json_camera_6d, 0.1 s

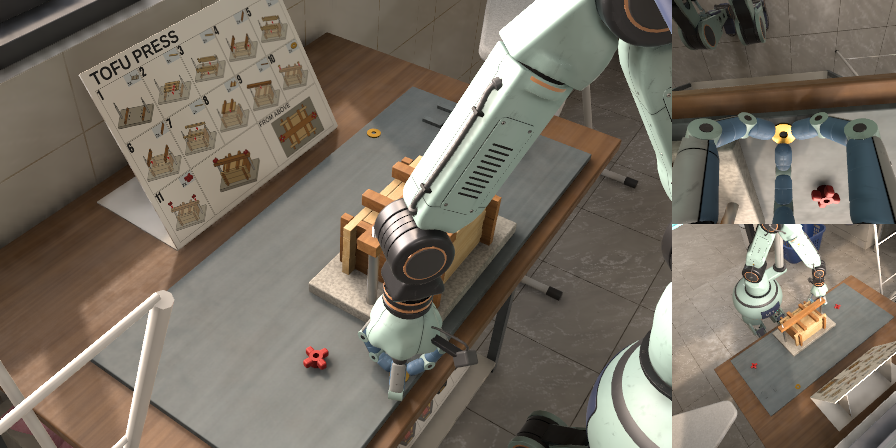R 84 202 1017, -1 73 68, -94 22 -25, 19, tips 0 -18 132, 15 8 133, -15 8 133. Base. Camera 848, 1 -74 -68
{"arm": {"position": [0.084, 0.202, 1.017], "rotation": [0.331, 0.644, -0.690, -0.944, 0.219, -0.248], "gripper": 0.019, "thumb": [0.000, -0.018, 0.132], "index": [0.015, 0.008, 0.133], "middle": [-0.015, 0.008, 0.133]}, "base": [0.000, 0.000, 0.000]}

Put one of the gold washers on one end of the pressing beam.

{"arm": {"position": [0.085, 0.195, 1.010], "rotation": [0.323, 0.639, -0.698, -0.946, 0.214, -0.242], "gripper": 0.004, "thumb": [0.000, -0.016, 0.131], "index": [0.010, 0.006, 0.130], "middle": [-0.010, 0.006, 0.130]}, "base": [0.000, 0.000, 0.000]}
